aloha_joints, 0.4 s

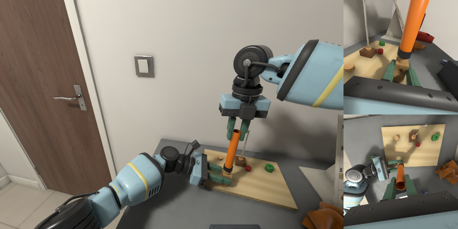R joints 142 31 -95 78 -73 99 -125, 578 -189 219, 0 0 -100, -11 -99 0, 23. L joints 94 -4 -66 43 133 -58 93, 575 -189 51, -19 -96 -19, -98 19 0, 28. Torso joints 354. Base. Camera 223 0 466, 90 0 -45, 0 -100 0
[1.643, -0.071, -1.157, 0.754, 2.316, -1.019, 1.617, 0.26, 2.473, 0.534, -1.661, 1.367, -1.281, 1.728, -2.189, 0.21, 0.354, 0.000, 0.000, 0.000]

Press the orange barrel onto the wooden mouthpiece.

[1.643, -0.075, -1.161, 0.744, 2.314, -1.023, 1.615, 0.00, 2.444, 0.547, -1.668, 1.393, -1.301, 1.698, -2.181, 0.00, 0.354, 0.000, 0.000, 0.000]
